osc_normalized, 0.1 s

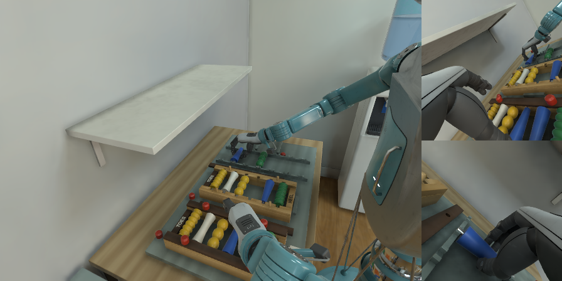R 597 -192 44, 40 0 -91, 91 0 40, 21, tips 15 27 124, 21 63 126, 4 63 126. L 420 283 170, 20 -39 -90, -70 59 -41, 96, tips 15 12 123, 21 -106 124, 4 -106 125. Base. Camera 315 623 618, 39 -77 -50, -91 -42 -6

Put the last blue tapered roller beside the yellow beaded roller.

[0.002, 0.000, 0.010, 0.000, 0.000, 0.000, 0.90, 0.000, 0.019, -0.006, -0.002, -0.011, -0.006, -0.002, -0.011, -0.003, 0.000, 0.000, 0.000, 0.000, 0.000, 0.000, -1.00, 0.000, 0.000, 0.000, 0.000, 0.000, 0.000, 0.000, 0.000, 0.000, 0.000, 0.000, 0.000]
